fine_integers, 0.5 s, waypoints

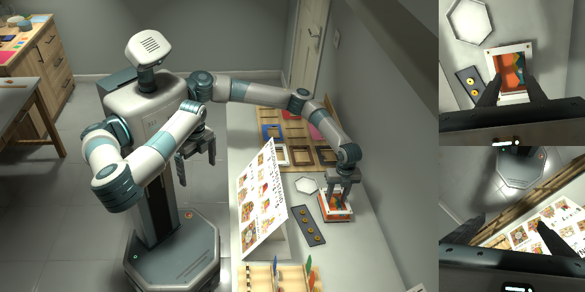R 359 -45 337, 0 0 -100, 0 100 0, 128. L 695 407 73, 0 0 -100, 69 72 0, 51. Base. Camera 1036 -586 1227, -54 52 -67, 71 71 -3
35904,-4459,33652,0,-31395,32,12800,69472,40730,7258,11769,29110,-15,5122,0,0,0

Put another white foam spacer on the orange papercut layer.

35917,-4467,33649,0,-31393,10,12800,69426,40739,5848,11772,29107,-16,5405,0,1,-2
